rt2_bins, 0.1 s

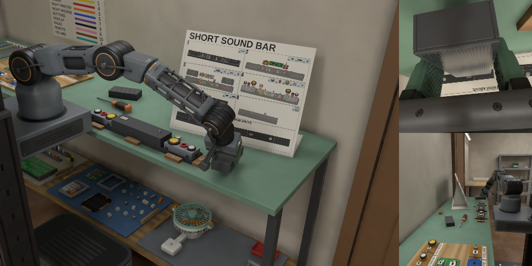R 286 -591 60, 48 12 -87, -24 97 0, 59. Base. Camera -635 -1152 695, 72 52 -46, 60 -80 4

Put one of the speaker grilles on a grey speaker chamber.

0 124 139 133 127 128 152 121 128 128 128
